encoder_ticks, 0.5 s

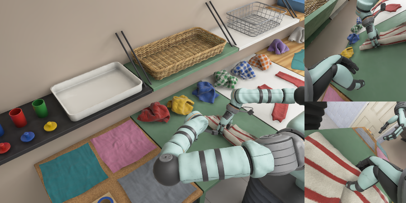R joints 44 31 -49 89 92 -73 -24, 445 -39 16, 0 0 -100, 1 100 0, 25, tips 12 19 105, 17 57 106, 3 56 105. L joints 57 72 -66 125 66 -54 50, 440 171 131, 0 0 -100, -76 65 0, 29, tips 13 -19 104, 18 -60 105, 3 -60 106. Torso joints 238. Base. Camera -129 776 1028, 63 -43 -65, -58 -81 -4
2551,2403,1494,3056,3100,1221,1773,25,12,19,105,17,57,106,3,56,105,2698,2867,1299,3467,2801,1434,2622,29,13,-19,104,18,-60,105,3,-60,106,238,0,0,2048

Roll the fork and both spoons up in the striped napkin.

2551,2403,1494,3056,3100,1221,1773,0,12,27,105,18,45,106,3,47,105,2698,2867,1299,3467,2801,1434,2622,29,13,-19,104,18,-60,105,3,-59,106,238,0,0,2048
